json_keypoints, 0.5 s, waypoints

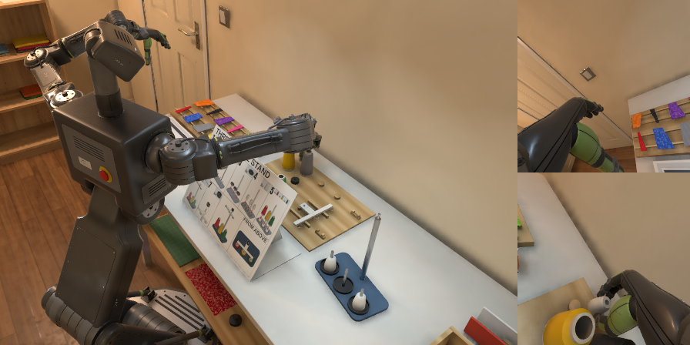R 653 -259 52, 0 0 -100, 99 17 0, 24, tips 15 26 124, 24 66 126, 6 63 125, -9 40 58, -21 40 53. L 544 371 329, 26 0 -96, -96 1 -26, 96, tips 15 12 123, 21 -106 124, 4 -106 125, -13 -107 122, -28 -104 102. Base. Camera -579 -866 1008, 66 44 -61, 57 -82 2
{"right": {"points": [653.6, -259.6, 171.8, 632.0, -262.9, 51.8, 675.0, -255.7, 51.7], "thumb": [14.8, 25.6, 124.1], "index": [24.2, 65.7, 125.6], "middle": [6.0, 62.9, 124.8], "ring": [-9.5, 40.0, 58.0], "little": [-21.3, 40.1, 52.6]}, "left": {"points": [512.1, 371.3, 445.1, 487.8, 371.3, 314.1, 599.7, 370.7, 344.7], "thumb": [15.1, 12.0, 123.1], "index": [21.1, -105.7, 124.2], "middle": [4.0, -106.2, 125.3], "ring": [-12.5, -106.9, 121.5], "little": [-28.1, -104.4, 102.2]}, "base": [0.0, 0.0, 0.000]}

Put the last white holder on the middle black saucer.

{"right": {"points": [653.6, -259.5, 275.0, 639.0, -261.7, 155.1, 667.4, -257.0, 155.0], "thumb": [15.8, 35.1, 122.1], "index": [23.1, 59.6, 123.5], "middle": [6.0, 59.2, 123.5], "ring": [-10.1, 41.7, 56.3], "little": [-21.4, 41.5, 50.6]}, "left": {"points": [511.7, 371.3, 445.4, 487.3, 371.4, 314.3, 599.2, 370.8, 344.9]}, "base": [-0.2, -0.1, 0.000]}
